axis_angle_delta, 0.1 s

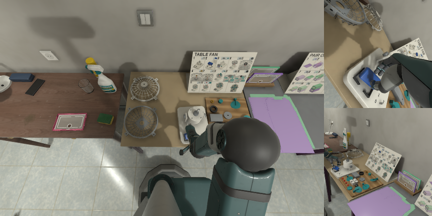R 119 431 72, 25 5 -97, -18 98 0, 23, tips 16 30 123, 21 66 124, 4 71 124. Base. Head 90 65. Camera -60 234 884, 0 42 -91, 100 0 0

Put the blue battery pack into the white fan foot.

position: 0.0 0.8 -0.2; rotation: -0.07 -0.37 0.93 0.7; gripper: 3.4; thumb: 0.0 -0.7 0.1; index: 0.0 0.6 0.1; middle: 0.0 0.0 0.1
base: 0.0 0.0 0.0
